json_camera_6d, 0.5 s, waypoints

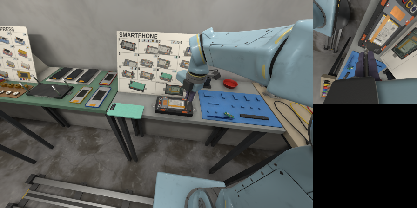R 137 -26 473, 0 70 72, -55 -60 58, 7. Base. Head 8 46. Camera 426, 0 -70 -72
{"arm": {"position": [0.137, -0.026, 0.473], "rotation": [-0.837, 0.390, -0.384, -0.548, -0.602, 0.582], "gripper": 0.007}, "base": [0.000, 0.000, 0.000], "head": [0.141, 0.802]}

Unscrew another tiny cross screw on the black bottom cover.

{"arm": {"position": [0.135, -0.023, 0.473], "rotation": [-0.999, -0.029, 0.032, 0.043, -0.717, 0.696], "gripper": 0.000}, "base": [0.000, -0.001, 0.000], "head": [0.140, 0.802]}
